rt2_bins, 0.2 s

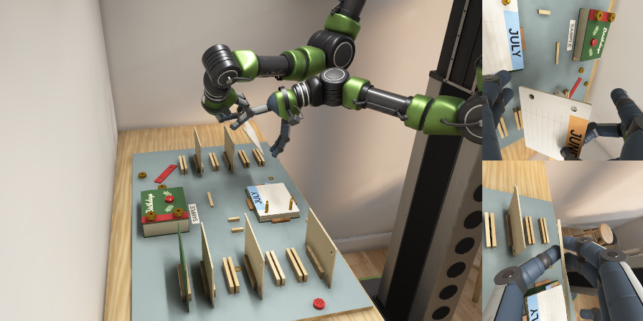R 483 -182 1051, -57 -57 -59, -77 13 63, 0, tips 0 -8 144, 12 6 146, -12 6 146. L 464 -60 1029, 60 -12 -80, 80 0 60, 120, tips 0 69 145, 12 -68 147, -12 -68 146. Base. Camera 726 867 1484, -21 -85 -48, -97 23 1

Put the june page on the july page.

0 142 141 124 125 153 124 255 128 128 128 128 128 128 128 128 128 130 125 130 128 125 127 13 128 128 128 128 128 128 128 128 128 128 128 128
